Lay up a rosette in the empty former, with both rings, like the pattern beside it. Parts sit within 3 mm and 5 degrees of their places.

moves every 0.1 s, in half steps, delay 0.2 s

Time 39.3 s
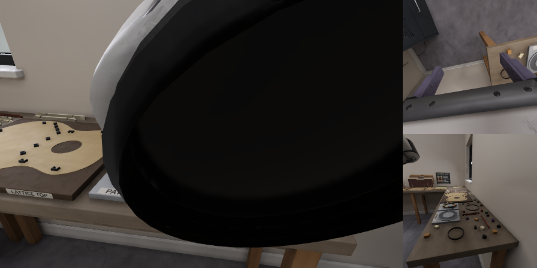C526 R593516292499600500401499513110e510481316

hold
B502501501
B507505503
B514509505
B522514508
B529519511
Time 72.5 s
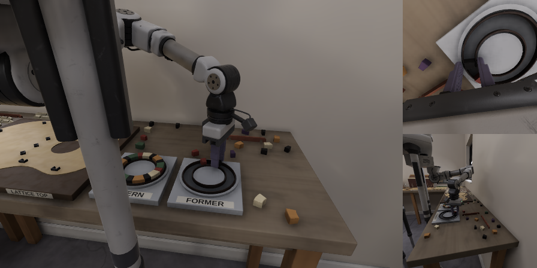C526 R513584374500600500453500412029e443498424

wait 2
R502482502
R506466507500498500500
R520462524502496500500
R536468544502494500500
R555480566502490500500
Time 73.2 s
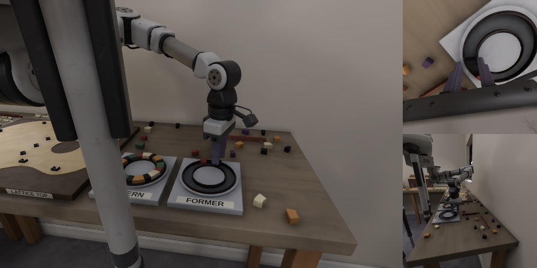C526 R513581374500600500454500411029e443496424

R569492584504488499500
R575500592504488499500
R575500594504488499500
R577500594505488497500
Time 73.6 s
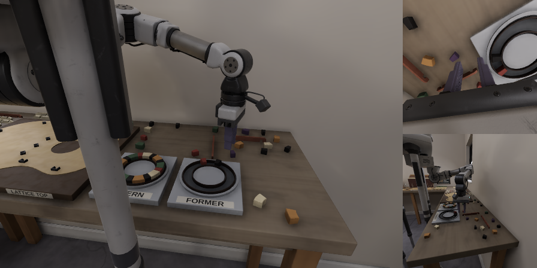C526 R524576387500600502460502408029e445496423

R578500596505488497500
R578500596506488499500
R578500596506488499500
R577500594505486497500
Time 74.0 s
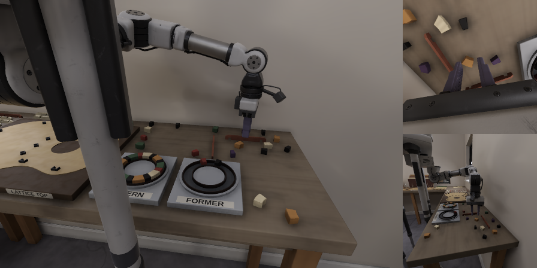C526 R540576408501600505468505405029e453499422

R572504589505488497500
R561518573503490497500
R547530556503492497500
R527534533
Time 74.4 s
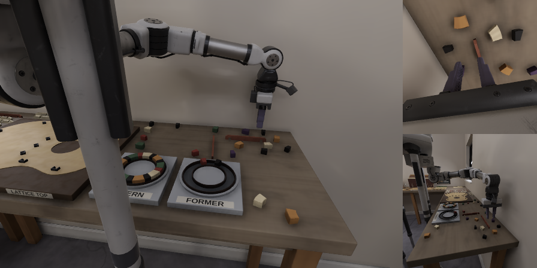C526 R556577428501600508477507403029e467505416

R514530516504498499500
R505518505
hold
hold
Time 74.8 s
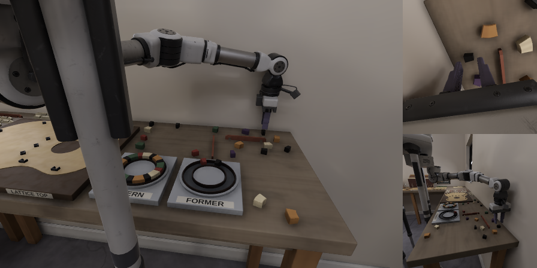C526 R562583436501600509481509402029e475511412

hold
R498508500
R498516500
R500524500
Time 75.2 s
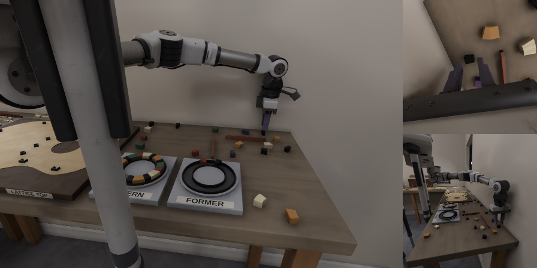C526 R563584436501600510481510402029e475511412

R500524500
R500516500
R500508498498500500500
R499502494492500502500
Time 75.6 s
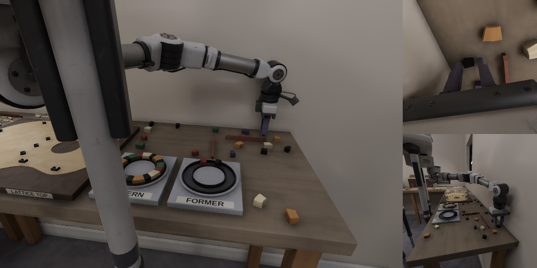C526 R562588436501600510481510402029e475513412

R498500490488500501500
R498500492488500501500
R499500494490500502470
R499500496494500501500
